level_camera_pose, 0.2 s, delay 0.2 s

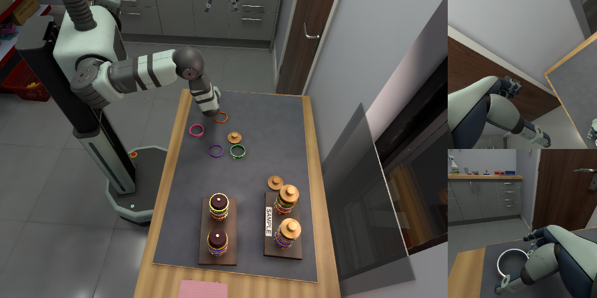R -79 849 874, -53 69 49, 68 0 74, 58, tips 13 -9 104, 12 87 104, 5 36 62, -8 34 55. L -4 461 886, 0 100 0, -99 0 -17, 81, tips 13 10 103, 18 -89 104, 3 -89 105, -11 -90 102. Base. Camera 893, 1 83 56, 100 -1 0
R480712468447569549568500574058t500500500i500500500m500500500r500500500 L499615472500600500401500483081t500500500i500500500m500500500r500500500 B500500500

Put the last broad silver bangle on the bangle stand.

R480716468447569549568500574053t500505501i500494501 L499615471
